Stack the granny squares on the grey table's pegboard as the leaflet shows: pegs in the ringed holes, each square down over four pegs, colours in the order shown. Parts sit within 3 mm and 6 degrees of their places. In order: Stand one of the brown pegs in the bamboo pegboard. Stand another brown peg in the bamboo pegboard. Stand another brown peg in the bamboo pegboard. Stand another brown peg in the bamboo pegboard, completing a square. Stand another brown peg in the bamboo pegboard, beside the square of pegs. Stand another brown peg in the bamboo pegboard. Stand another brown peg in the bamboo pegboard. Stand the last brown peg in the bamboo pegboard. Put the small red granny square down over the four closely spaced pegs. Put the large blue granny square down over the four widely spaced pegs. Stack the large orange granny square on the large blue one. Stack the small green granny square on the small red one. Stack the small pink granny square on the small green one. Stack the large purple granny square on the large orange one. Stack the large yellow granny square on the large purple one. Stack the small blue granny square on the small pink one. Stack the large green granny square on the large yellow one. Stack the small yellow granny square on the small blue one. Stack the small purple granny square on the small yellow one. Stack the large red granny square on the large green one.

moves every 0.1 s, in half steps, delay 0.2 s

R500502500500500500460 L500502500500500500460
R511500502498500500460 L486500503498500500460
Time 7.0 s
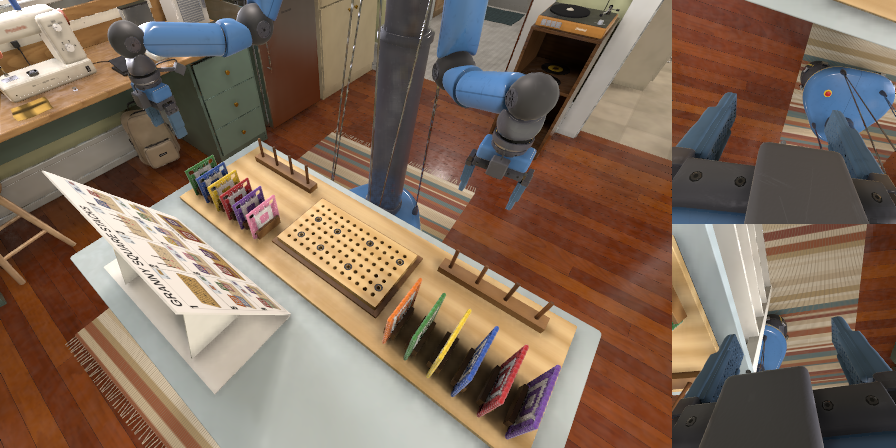C551 R385633443500600500417500556094e446586494 L585633377500600500417500556094e575599452

R529498502497500503460 L466498505497500503460
R550496503493500506500 L441496509493500506500
R571492505489500507500 L419494512491500506460
R583490506487500507500 L405492515489500507460
R588490507486500509500 L399490516490500508467
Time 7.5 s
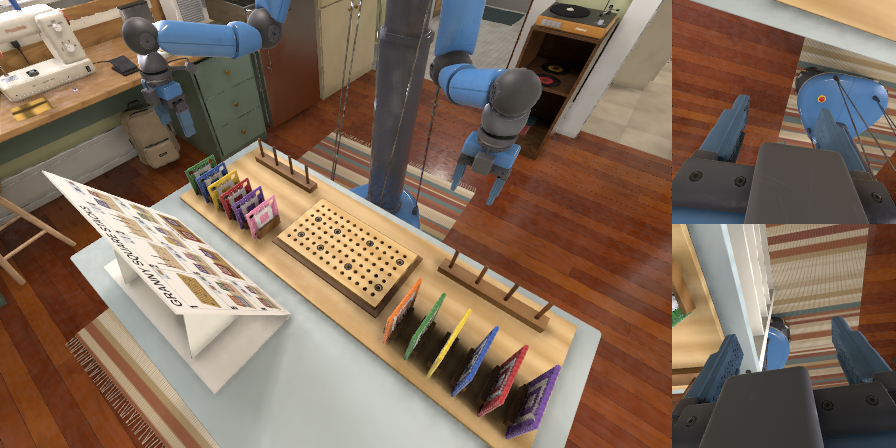C551 R396632443496600495417500556094e456592499 L572632378497600495417500556055e573600457

R592490506486500509460 L397492517490500510500
R591490504486500509460 L397492515488500509500
R589490505487500507462 L397492515488500509500
R583490504487500507500 L395490515490502510500
R568492503489500507500 L397490515490502510500
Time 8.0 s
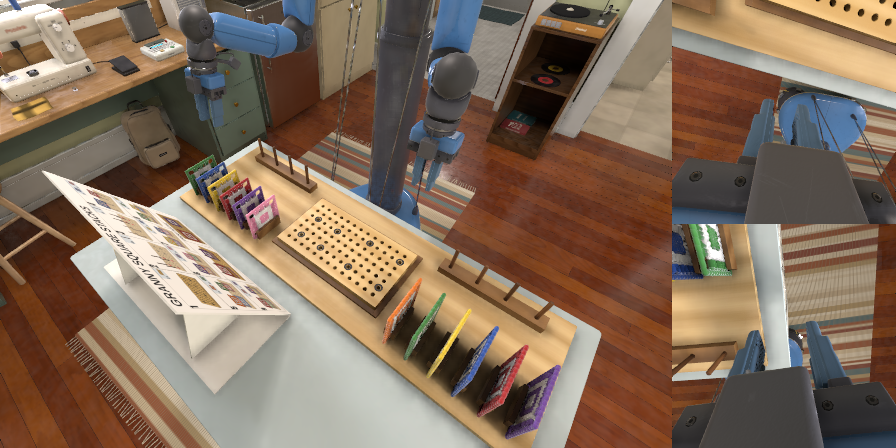C551 R418628445488598483417500556038e472598511 L547629382491599486417501556022e573600462

R550496503493500504500 L401492514490500508500
R529498502496500501500 L417494513492500508500
R510502500498500500500 L438496508493500506500
R502504500 L462498504
L484500502498500502500
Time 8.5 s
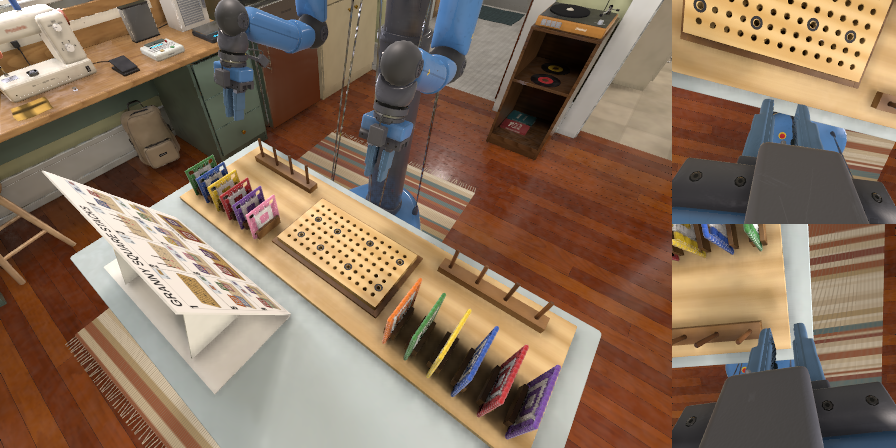C551 R432626446483596476418500557022e482600522 L522627386485596477418500557022e572600462

hold
hold
hold
hold
hold
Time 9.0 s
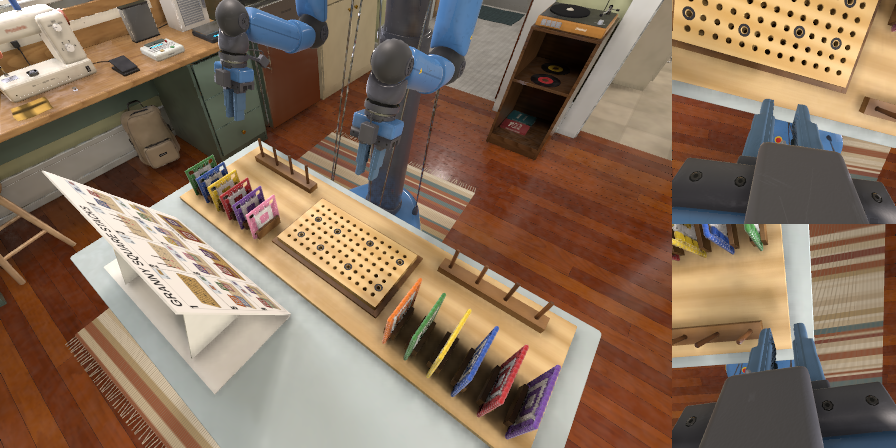C551 R432626446483596476418500557022e483600522 L519626386483596476417500556022e571600462

R500504500 L500504500
R500504500
R500504500
hold
hold
B500501500
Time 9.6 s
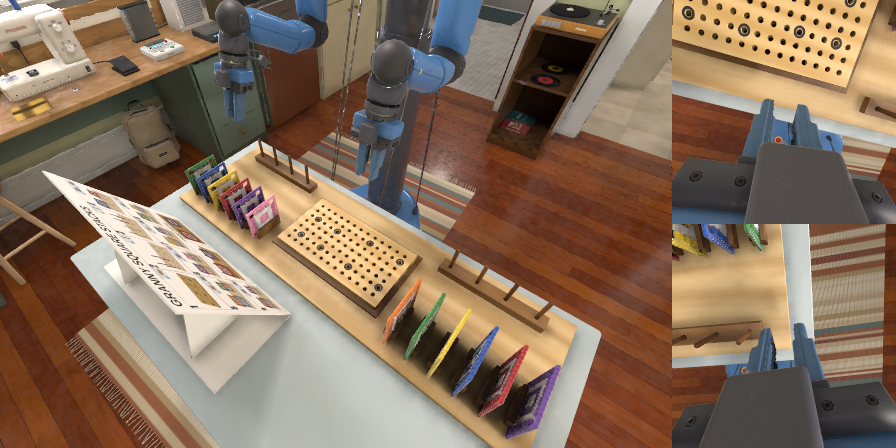C551 R432627446483596476418500557022e483600523 L519626386483596476417500556022e571600462

B500506499
B501515497
B502525495
B503534494
B504543493
B505549492
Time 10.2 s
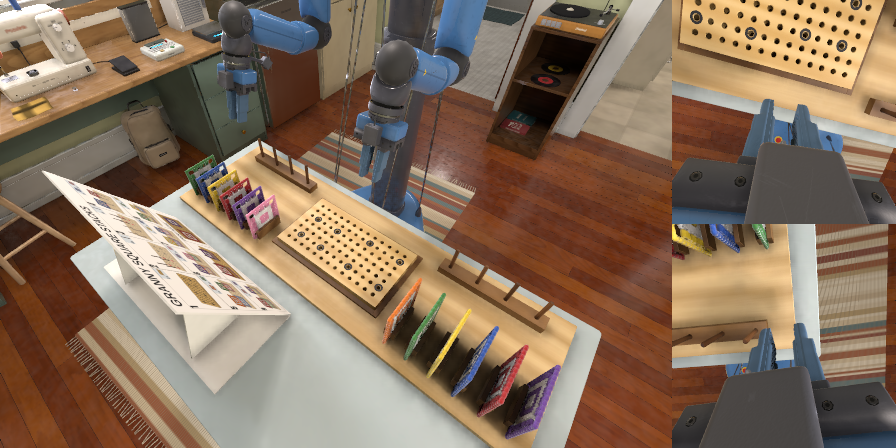C551 R437627443484596476418501558022e491600517 L523626382484596475418501557022e579600455

B505554490
B505556489
B505557489
B505557490
B505554491
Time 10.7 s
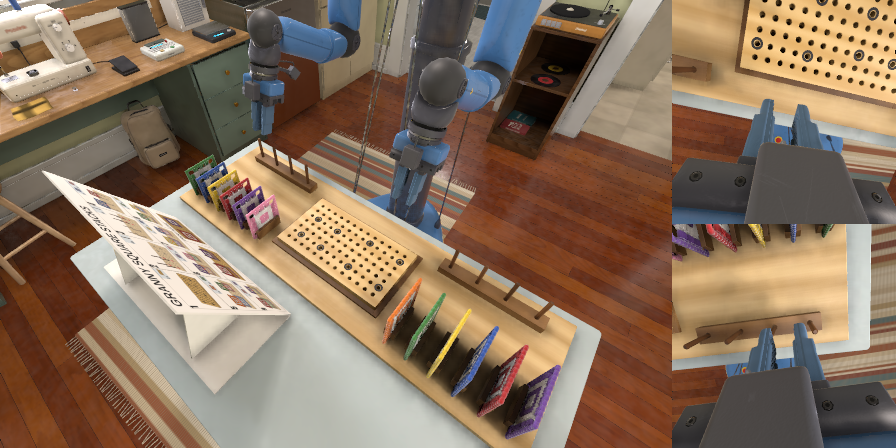C551 R458627426482596477420500560022e514600500 L542627363482596477420500560022e600600435

B505550491
B504544491
B502537493
B502529495
B502520497
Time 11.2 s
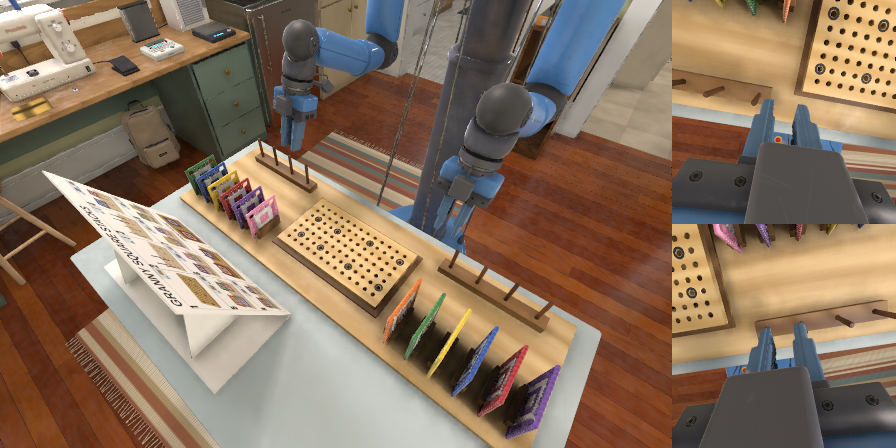C551 R475626413481596477422500563022e531600487 L557627347481596477422500563022e615600419

B501510499
hold
hold
hold
hold
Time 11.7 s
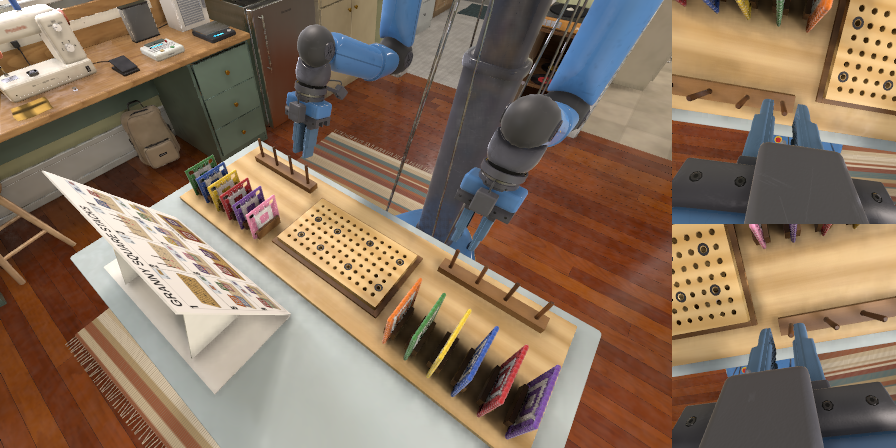C551 R481627407481596478423500564022e538600481 L562627340481596478423500564022e621600413

hold
L503504497
hold
hold
hold
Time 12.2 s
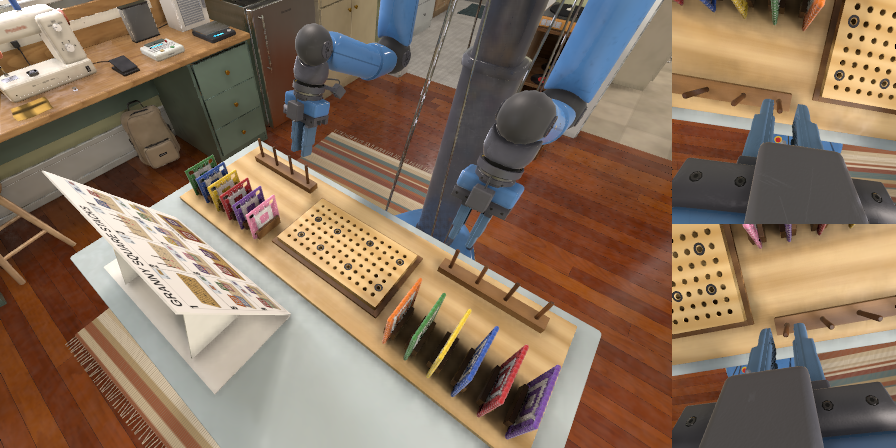C551 R481627407481596478423500564022e538600481 L562627341481596477423500564022e621600413

L499514509
L502532508
L505548509
L505556509
L502552506
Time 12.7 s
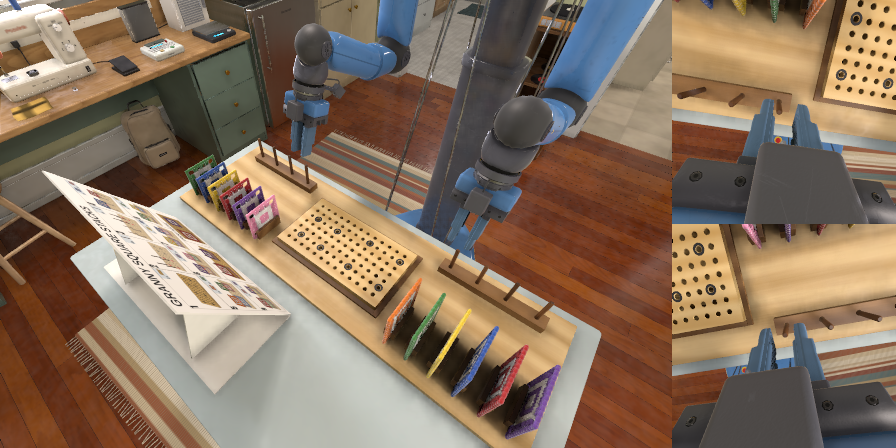C551 R480627408481596477423500564022e538600481 L562631342481596477423500564022e623600415

R499502504 L500544506
L497538505
L497532505
L499518504
hold
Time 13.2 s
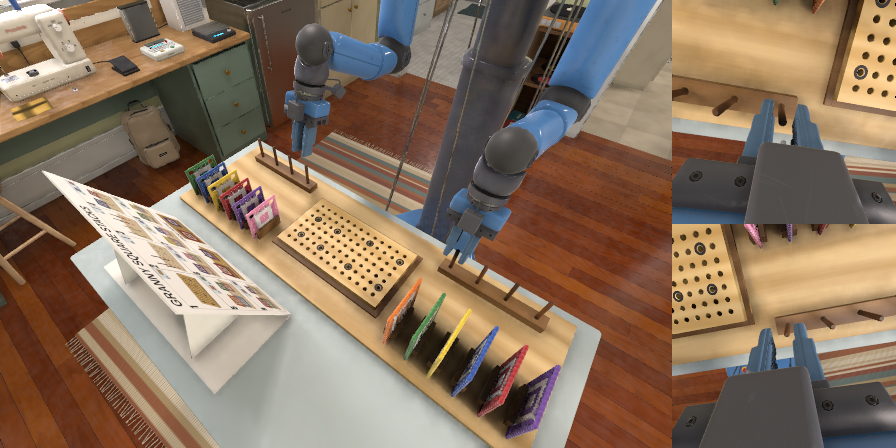C551 R481627408481596477423500564022e538600481 L562643342481596477423500564022e625600417

hold
hold
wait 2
L499500504
L498498507
hold
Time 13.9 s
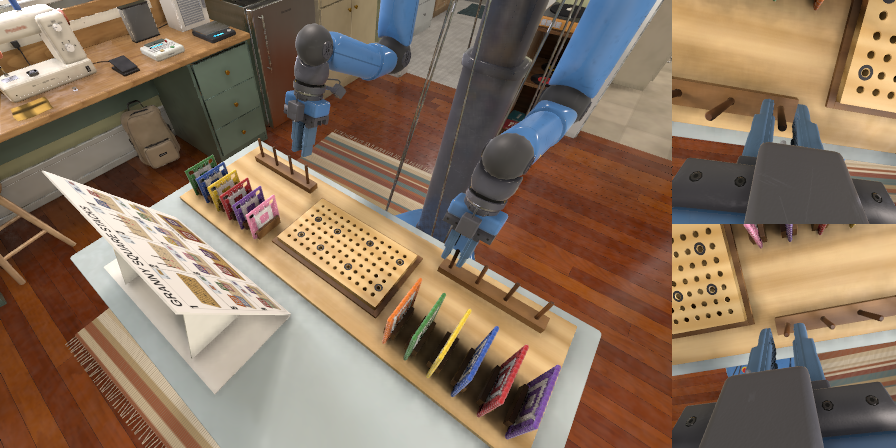C551 R481627408481596477423500564022e538600482 L562645342481596477423500564022e626600418

hold
hold
L500504500
L502506499498500501478
hold
hold
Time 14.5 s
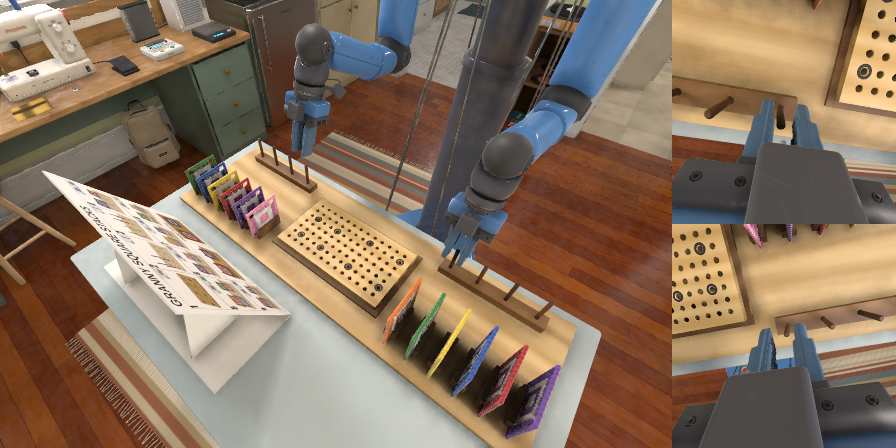C551 R481627408481596477423500564022e538600482 L562645342481595477423500564022e626600418

L499500503
hold
hold
R499504504 L499498503
R500516506 L499480503
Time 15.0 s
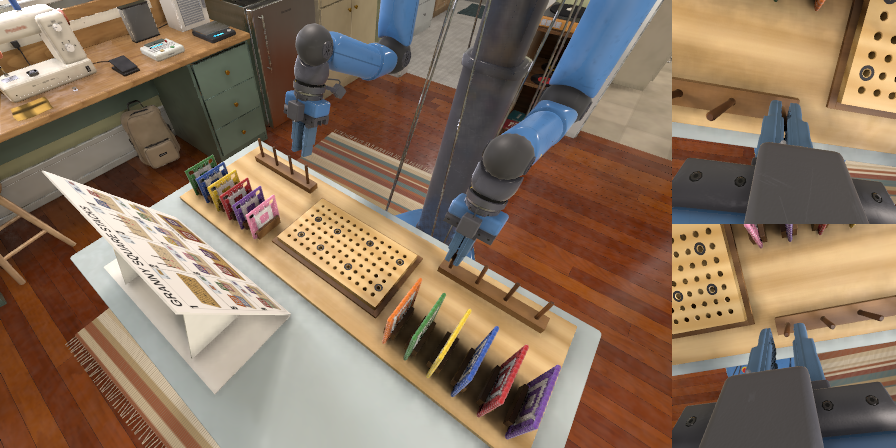C551 R481627408481596477423500564022e538600482 L563645342481595477423500564007e626600418

R501530508 L497456503
R502536508 L480438498
R502534508 L457434491
R500522506 L429456481
L407486473
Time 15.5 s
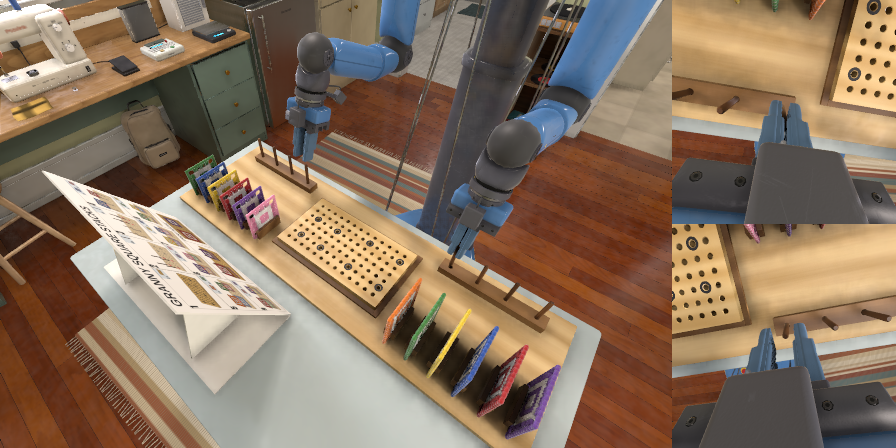C551 R481632409481596477423500564022e540600484 L560635341481595476423500564007e621600413

L398498470
L398500470500500500500
L401500473
L410502476
L438516484
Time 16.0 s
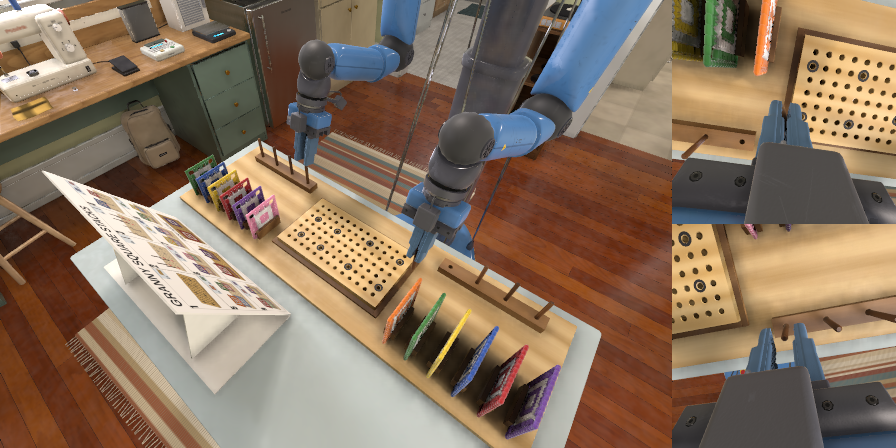C551 R481634409481596477423500564022e541600484 L534631333482596477423501564007e601596397

L468528493
L492522501
hold
L501502504
hold
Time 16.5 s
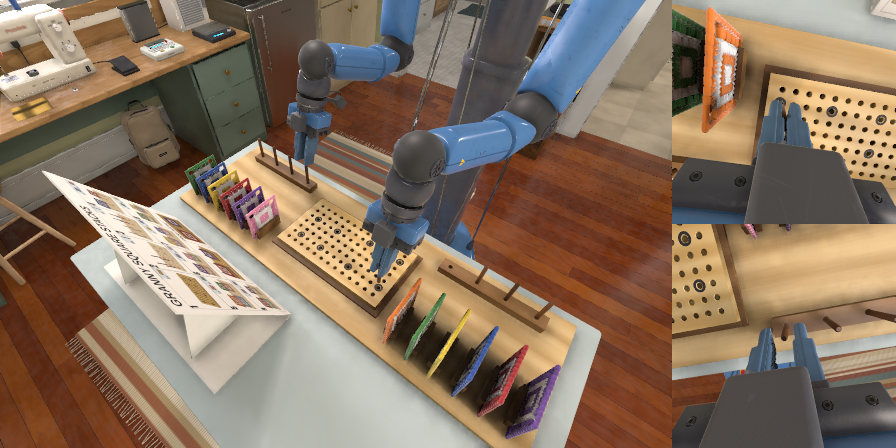C551 R481634409481596477423500564022e541600484 L523635329482595477423501563007e595594394

hold
hold
R497502505
hold
hold
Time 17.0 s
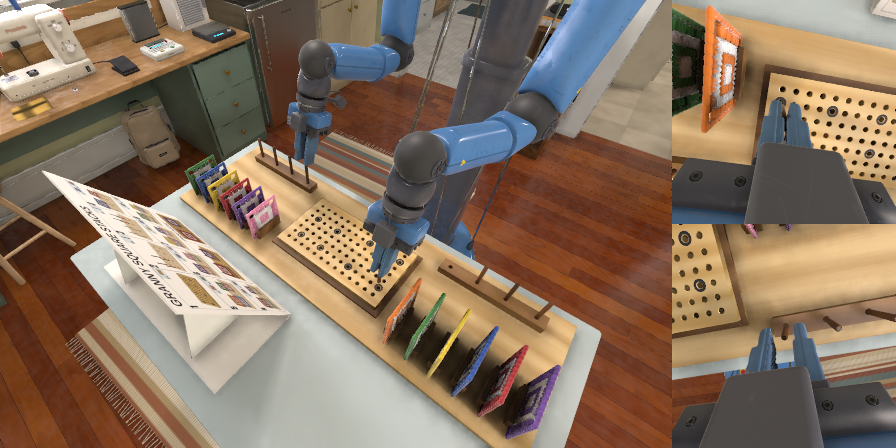C551 R481634409481596477423500564022e541600484 L523635329481595477423500564007e595594394

hold
R499516504 L501518502
R499530504498498501500 L501534502
R499538503 L501534504
R501540502 L501528504
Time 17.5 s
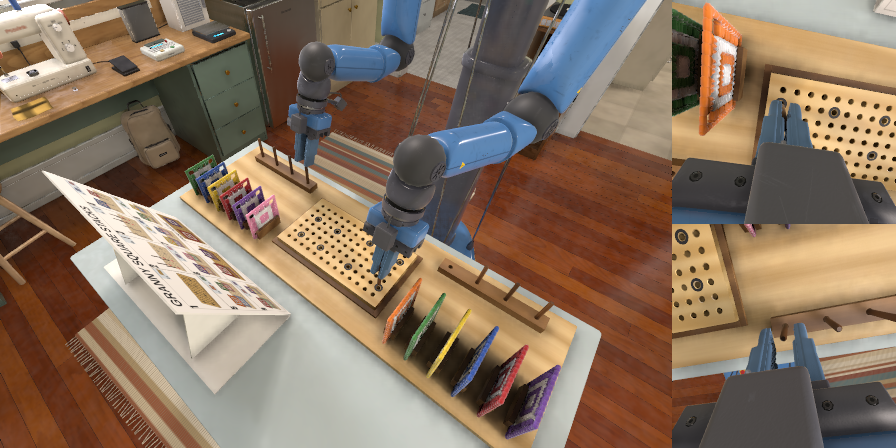C551 R481636409481596477423500564022e541600485 L523638329481595477423500564007e596594394

R501536502 L501524502
R501530502 L499522503
R499520503 L499514504
hold
R499502504
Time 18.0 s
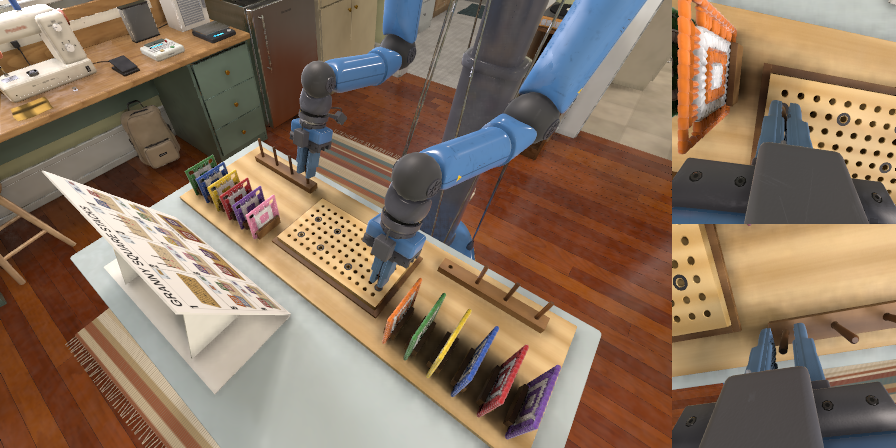C551 R482645409481595477422500563022e542600486 L523644329481595477423500563007e596594394

hold
hold
hold
R499502503500500500478 L499504504502500499515
hold
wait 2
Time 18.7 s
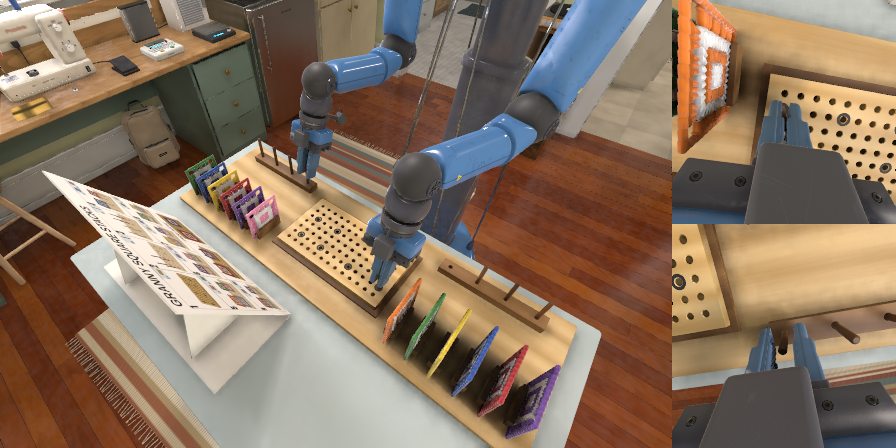C551 R482645409481595477422500563019e543600487 L523644329481595477423500563007e596594394

hold
L501500502
R499492503 L501490502
R499472503 L499470503
R501450496 L499448503
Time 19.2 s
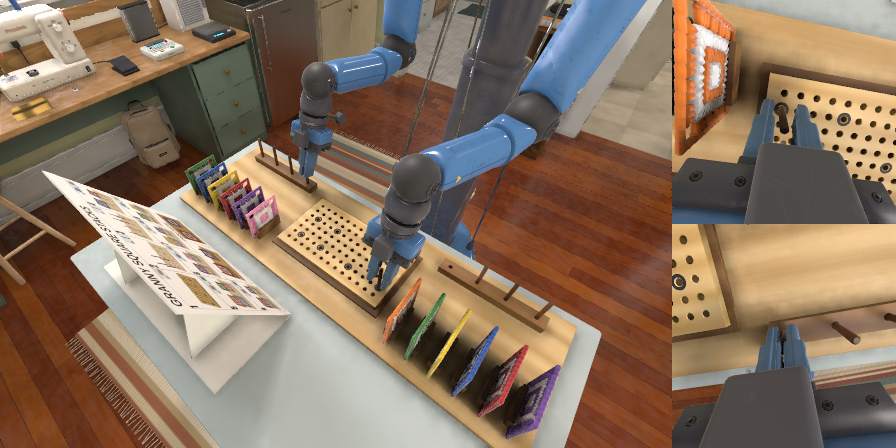C551 R482645409481595477422500563007e542600486 L523645329481596477423500563022e596594394

R507434483 L501426504
R516442459 L523428505
R528472430 L554448506
R535492411 L580472508
R538498408499500498500 L593492508
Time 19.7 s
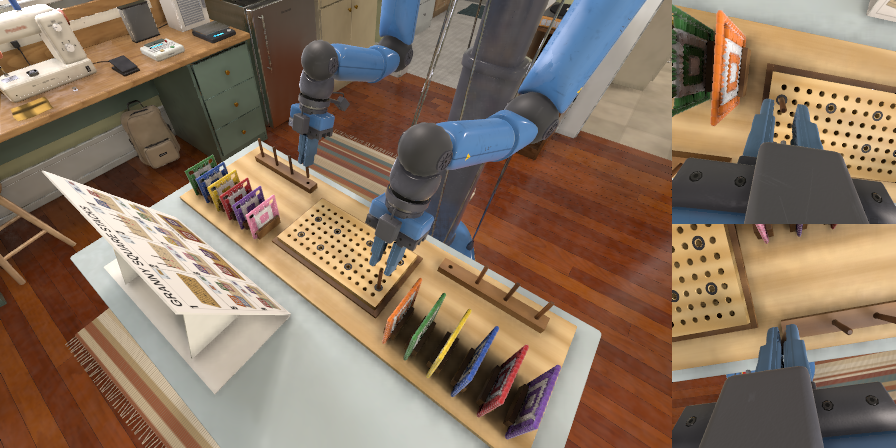C551 R483632404481595477423500563007e539600482 L525630330481595477423500564022e596594394

R538500410 L599502508
R537500411 L600504510
R536500409 L598502511
R534500409 L596502511
R537500411 L592510511
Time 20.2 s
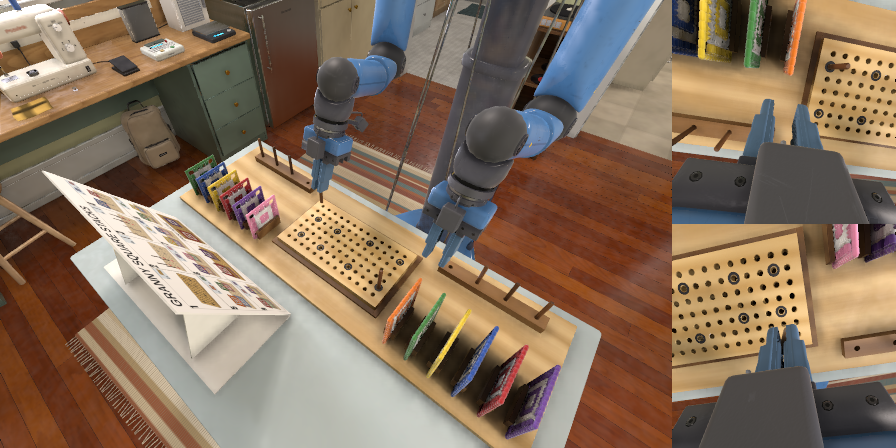C551 R494631378481596477423500563007e532598466 L550626331481595477423500564022e611599402

R537500411 L583520509
R535502411 L561530508
R533502414 L531538505
R527510435 L508534504
R514524464
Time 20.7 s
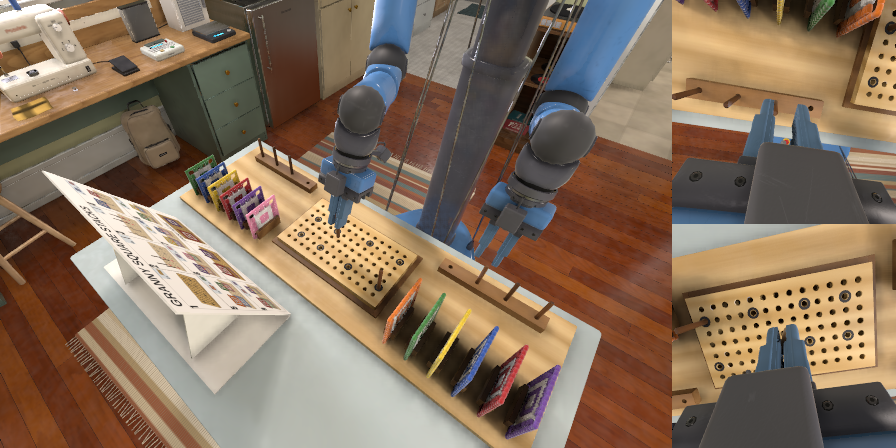C551 R504631352481596477423500563007e531592445 L573630333481595477423500564022e622600414

R503526489
R499512503
L499500504
hold
hold
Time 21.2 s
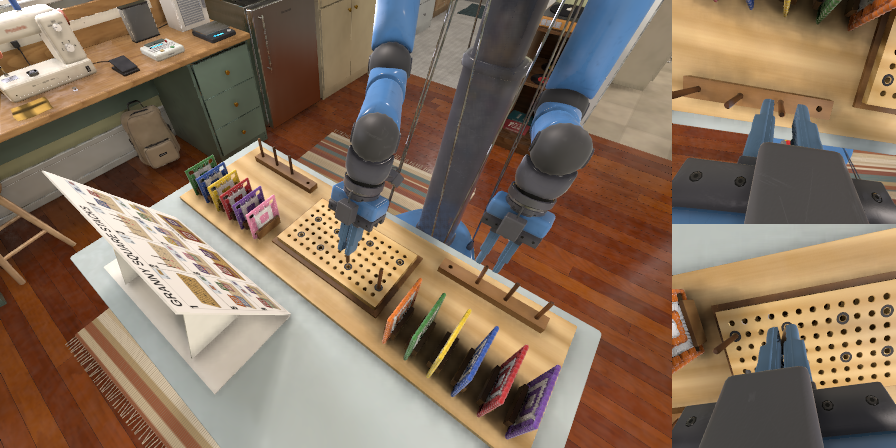C551 R508635342482595477423500563007e531588437 L574634333481596477423500564022e623600415

hold
hold
R499500503 L499500503
hold
R501500504
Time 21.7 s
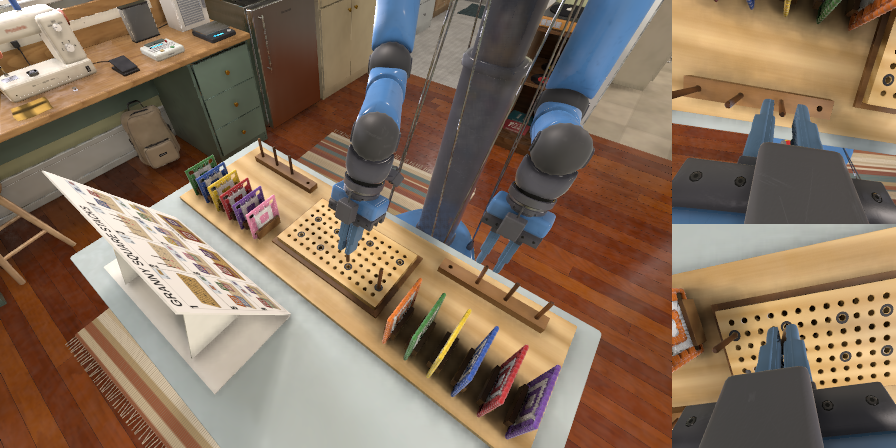C551 R508635342482595477423500563007e531588437 L574634332481596477423500563022e623600415

hold
hold
R499516504 L499516503
R499532504 L499530503
R499534504 L499536504
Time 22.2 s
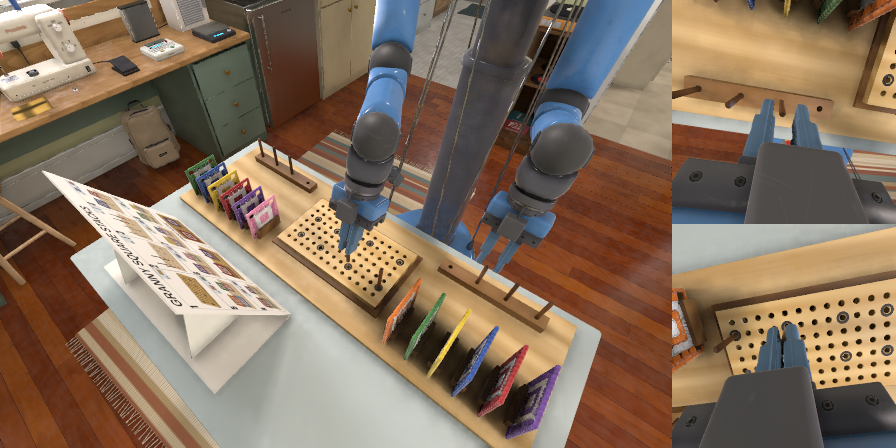C551 R508635342481595477423500563007e531588437 L574635332481595477423500563022e623600415

R499528504 L499538504
R499526504 L499536504
R499524504 L499528504
R499514504 L499516504
hold
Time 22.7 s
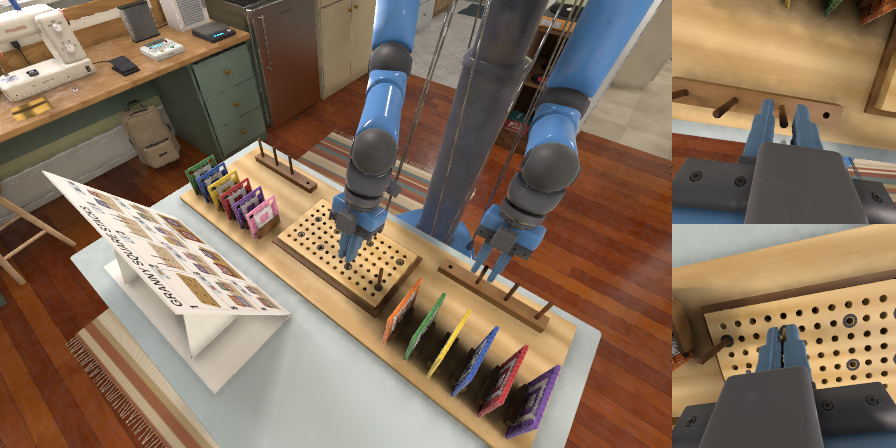C551 R508644342482596477423500563007e531588438 L574644332481596477423500563022e624600417

hold
L499502503
R499504504500500500515 L499502503500500500478
hold
hold
hold
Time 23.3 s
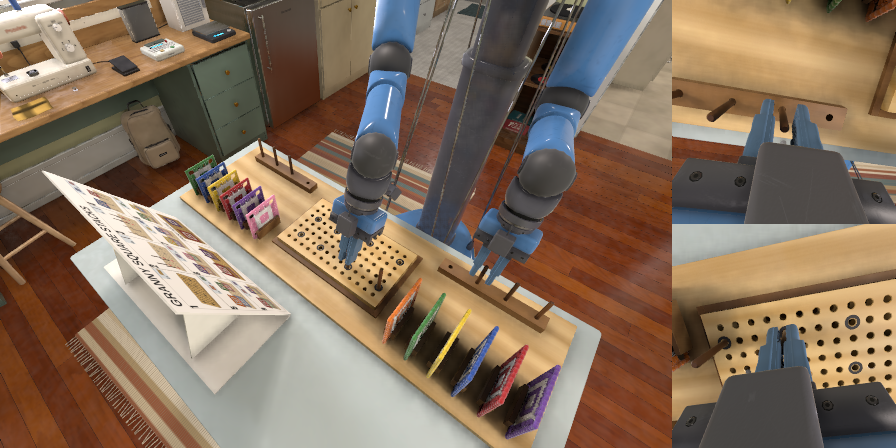C551 R508644342481595476423500563007e531588438 L574646332481596477423500563022e624600417

hold
hold
R501494504 L499496504
R501476504 L499478504
R499454504 L495458504
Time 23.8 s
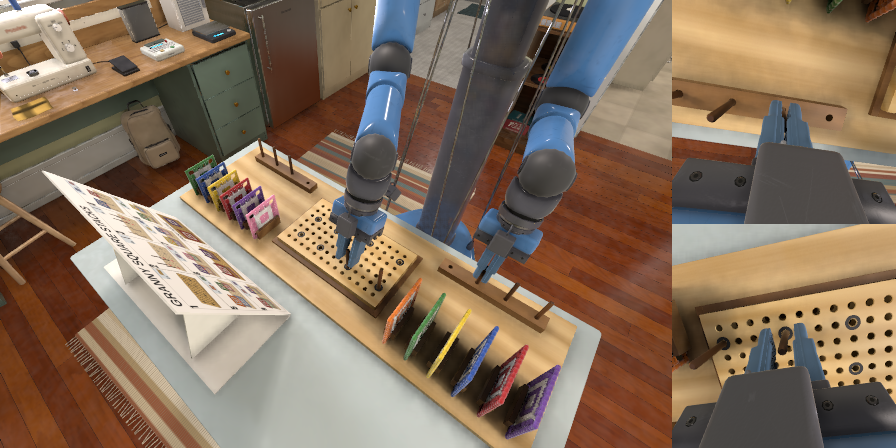C551 R508645342481595477423500563022e531588438 L574645332481596477423500563007e624600417

R497428509 L480440509
R490414520 L461434515
R474438550 L435456525
R459472582 L409484531
R450494600 L398498537
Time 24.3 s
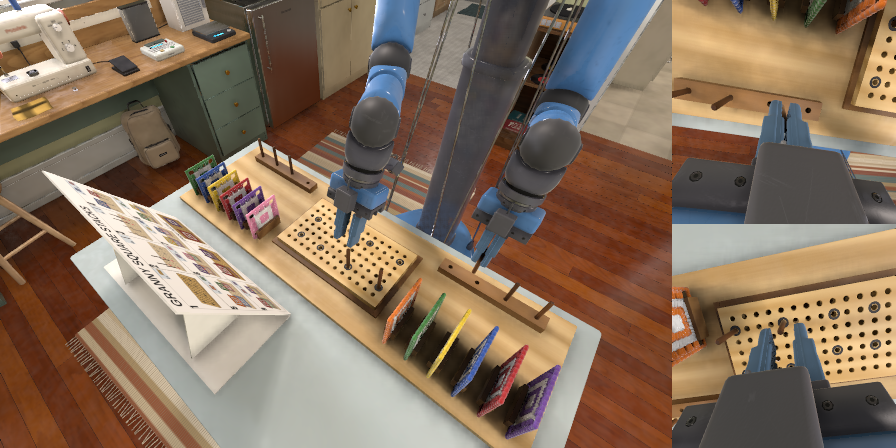C551 R506627347481595476422501563022e531589441 L566631335481595477423500563007e621600413

R449502604 L398500537
R449506604 L402502534
R449506602 L411504531
R451504602 L442516521
R451504602 L470528512
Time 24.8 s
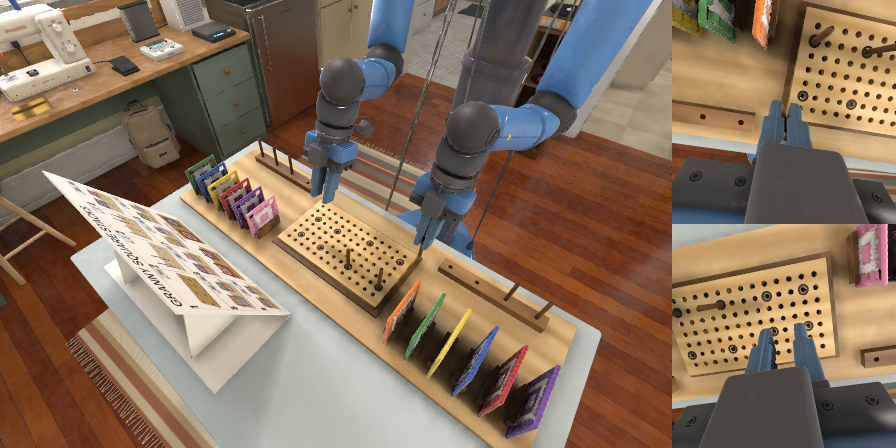C551 R493626371482595476422501563022e530596457 L542631343482596477423500563007e613599407

R451504602 L492522507
R451504602 L499508504
R453504601
R451506602
R451512597
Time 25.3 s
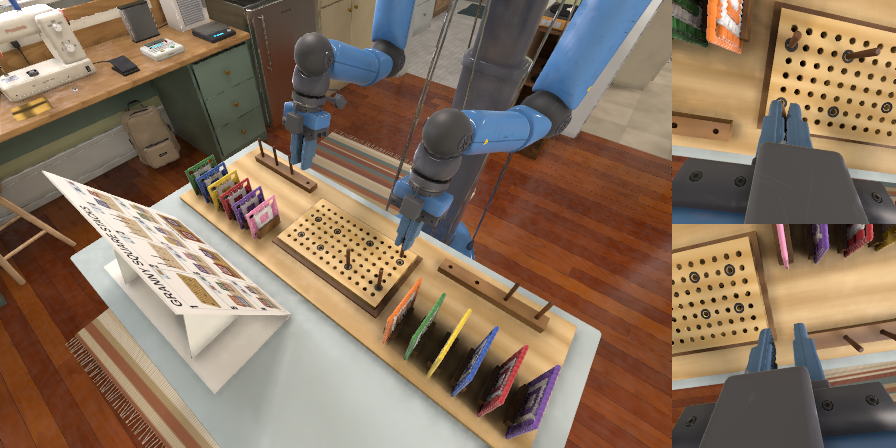C551 R480626398482595476422501563022e533600474 L536635345481596477423500563007e609599405

R458522585
R473536555
R487542525
R497530509503500501500
hold
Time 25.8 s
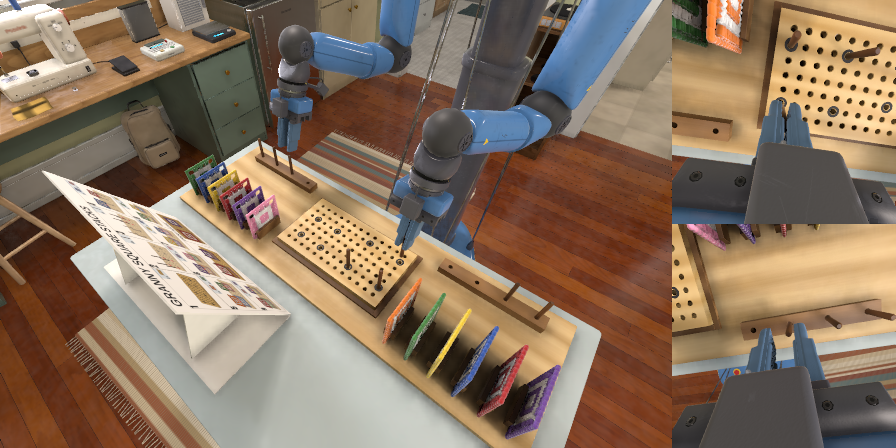C551 R470632418482595476422501563022e539600483 L536635345481596477423500563007e610599405

hold
hold
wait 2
R499516503 L499518504
R499530503 L499532504
R499538503 L499534504
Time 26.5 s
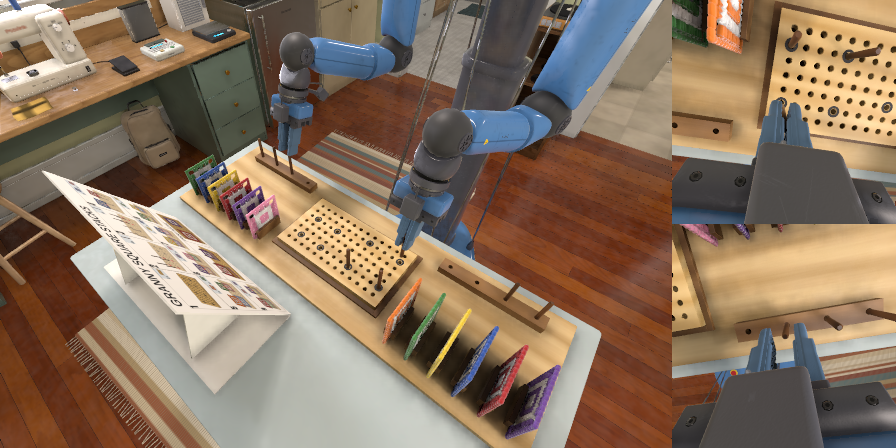C551 R470634418481596477422500563022e540600483 L536635345481596477423500563007e610599405

R499540503 L499528504
R499538504 L499526504
R499532504 L499524504
R499518503
L499504504
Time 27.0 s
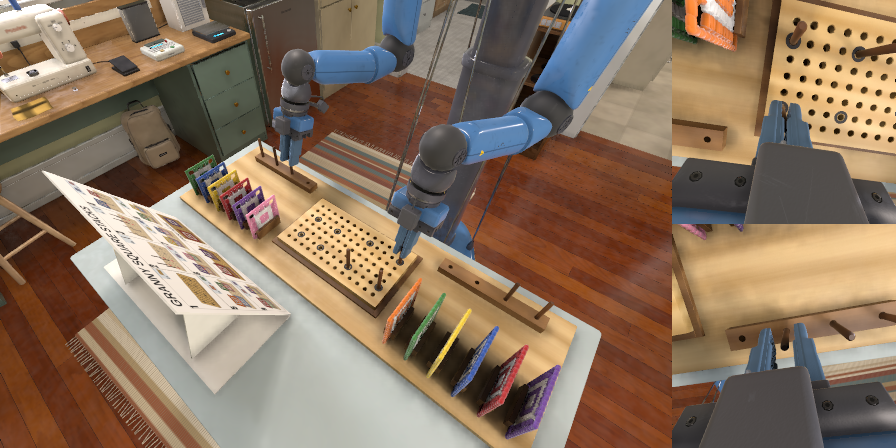C551 R470644418481596477422500563022e542600485 L536644345481595477423500564007e611599406

hold
hold
R499502504500500500478 L499504503500500500515
hold
hold
L499502503
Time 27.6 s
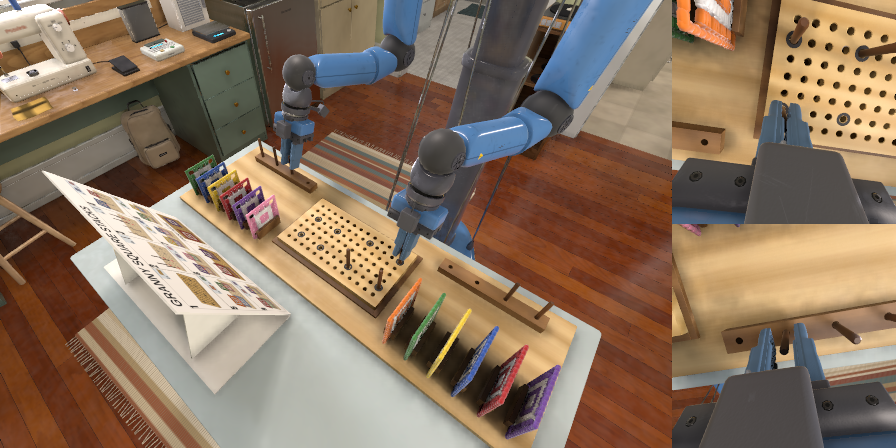C551 R470645418481596477423500563022e542600485 L536645345481595477423500564013e611599406

hold
hold
hold
hold
R499490503 L499490503
R499468503 L499470503
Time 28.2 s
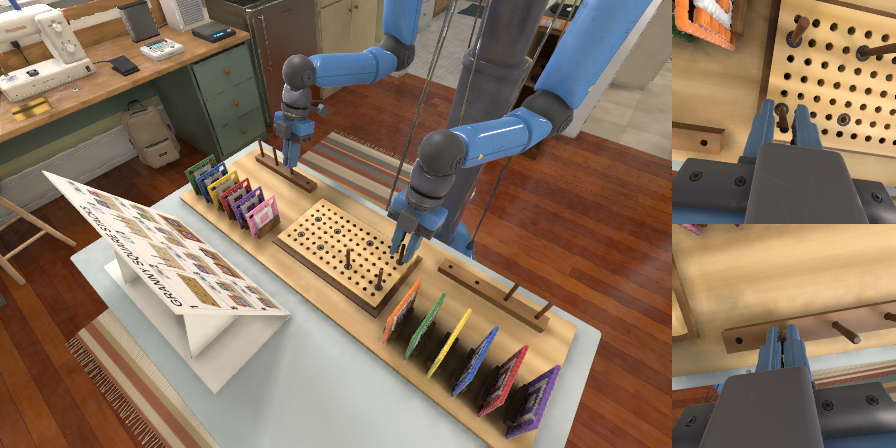C551 R470645418481596477423500563007e542600485 L536645345481595477423500563022e611599406

R504448494 L501444502
R519434479 L503422503
R539444458 L523426493
R555474436 L556452478
R565496422 L580478468
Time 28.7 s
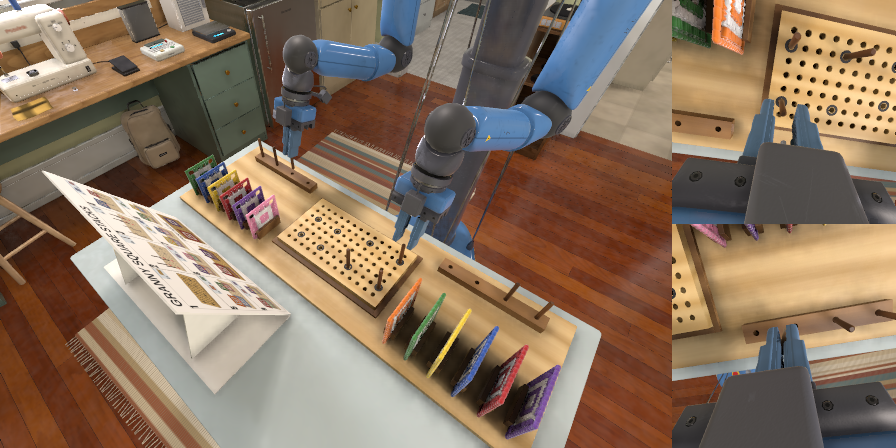C551 R474632413481595477423500563007e539600483 L538629344481595477423500564022e610599405

R570502417 L592494464
R570500417497500499500 L593500462
R569502419 L593502462499500498500
R567502420 L593502464
R567502420 L591502463
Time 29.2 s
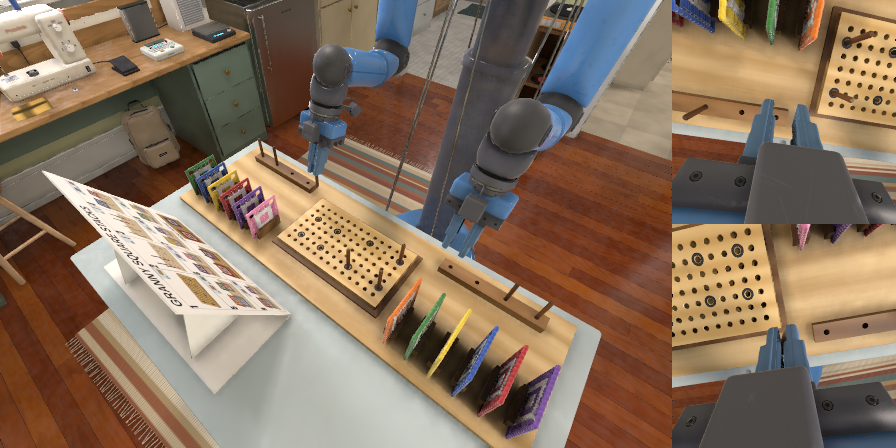C551 R491631392481595477423499564007e536600478 L560626334481595477423499564022e617600408

R569502419 L589510463
R569500419 L582518467
R567500420 L562528476
R565500422 L530538490
R553510441 L508534499
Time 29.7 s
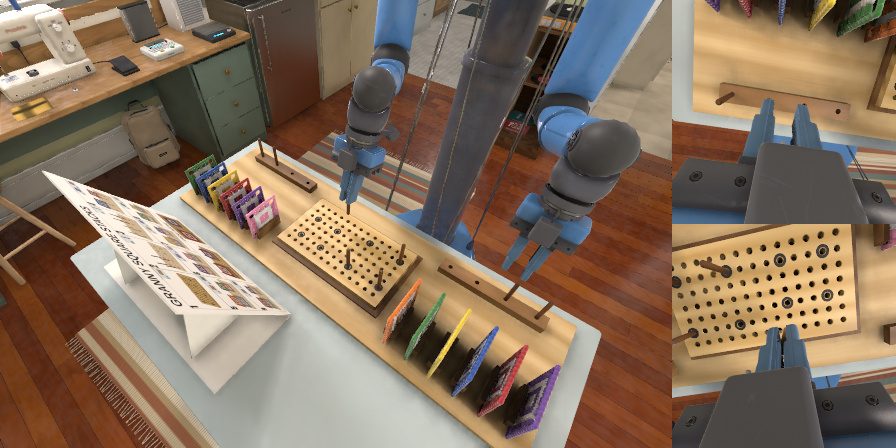C551 R512631367481596477423500564007e535597459 L585630323481595477423500564022e621600411

R531524467
R511528488 L497502505
R502514499
L499500504
hold
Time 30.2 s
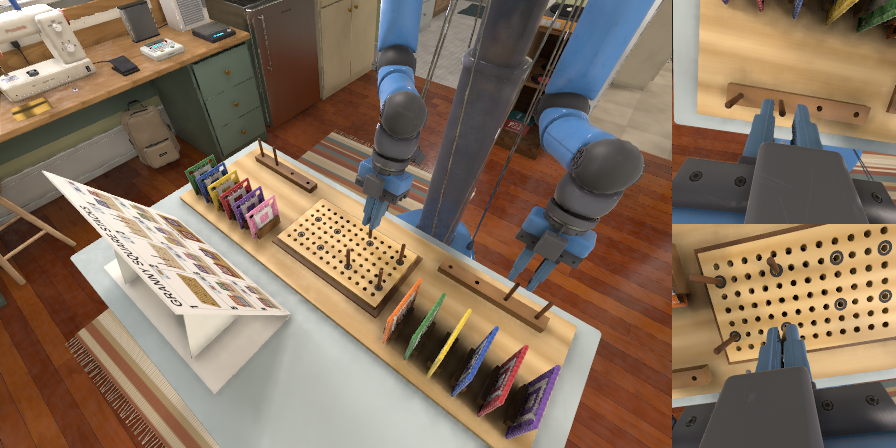C551 R520635357481595477423500563007e537595452 L586634323481596477423500564022e622600412

hold
R499518504 L499514503
R500534506 L499528503
R500536506 L499536504
R499530504 L499538504
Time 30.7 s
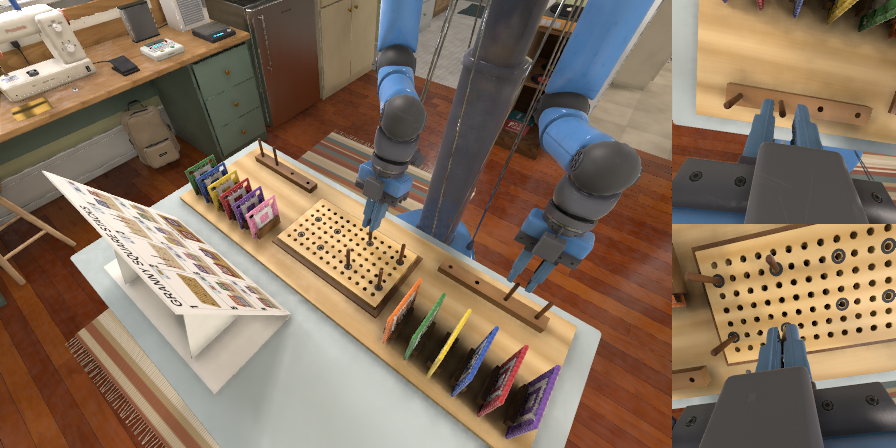C551 R520639358481596477423500563007e537595453 L586637323481596477423500564022e622600413

R499524503 L499536504
R499526503 L499532503
R499516503 L499518503
hold
hold
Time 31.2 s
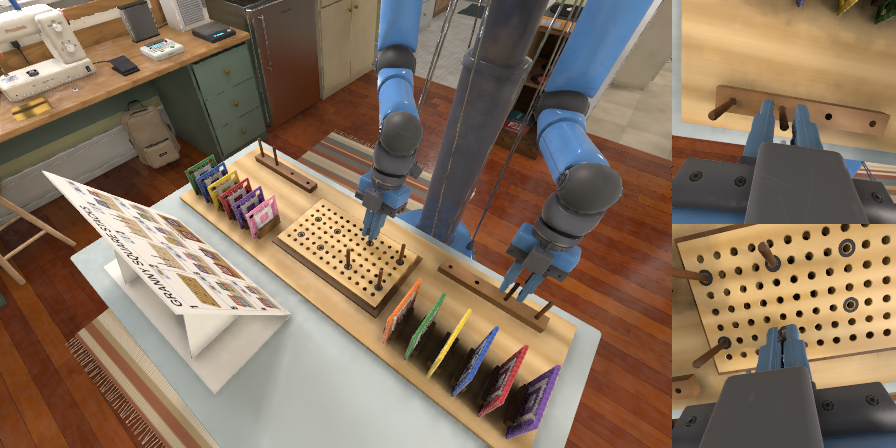C551 R520644358481596477423500563007e537595454 L586645323481596477423500564022e623600414

hold
R499504503500500500515 L499502503500500500478
hold
hold
hold
hold
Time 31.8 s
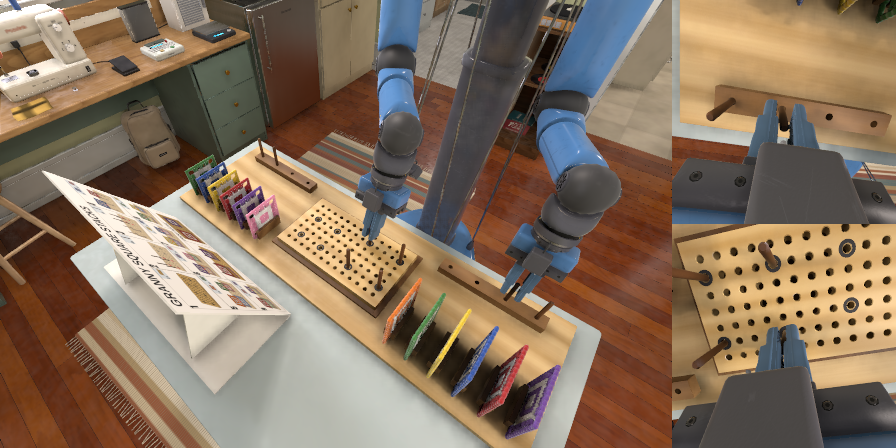C551 R520644358481596477423500563007e537595454 L586646323481596477423500564009e623600414

L499500503
R499496504 L499496503
R499478504 L499478503
R499456504 L497454503
R496430508 L492428507
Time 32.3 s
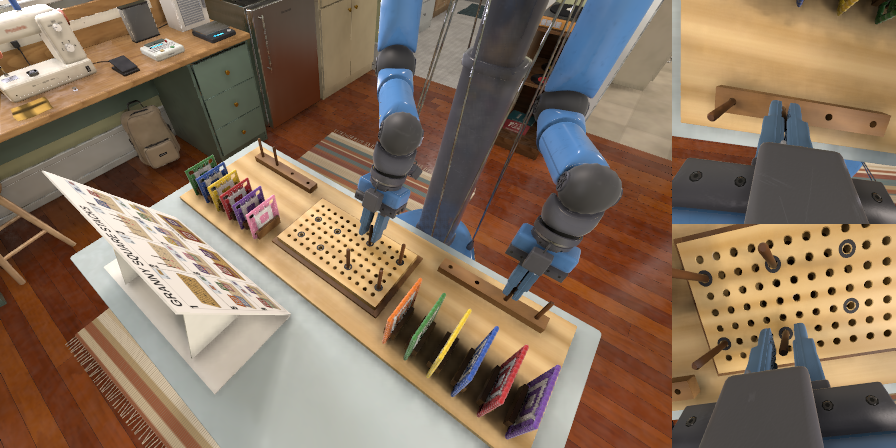C551 R520643358481595477423500563022e537595454 L586644323481596477423500564007e622600414

R488418516 L480412511
R467438540 L456416518
R443468564 L431432526
R429490581 L410460533
R426500585 L398482537
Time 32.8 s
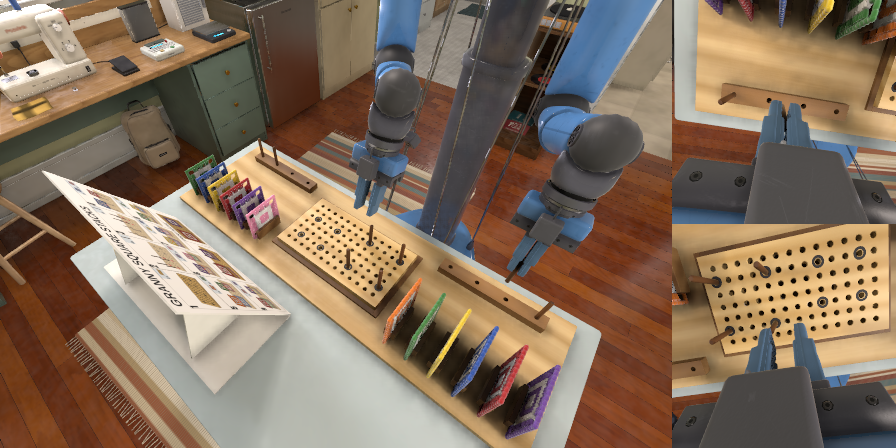C551 R516627363481595477423500563022e536596454 L579624325481595477423500563007e620600410

R428504584 L395496540
R428504584 L395500540
R430504583 L396502537
R429504581 L396502537
R428502582 L396502537
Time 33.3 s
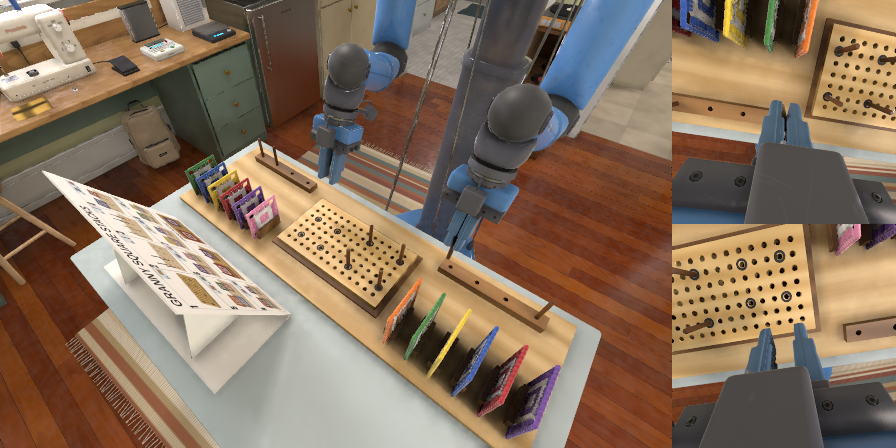C551 R494626388482595477423501563022e535599473 L549620336482596477423501563007e610599403

R428502584 L396500537
R428504584 L396500537
R428504584 L396500537
R428502582 L396500537
R429504581 L398502537
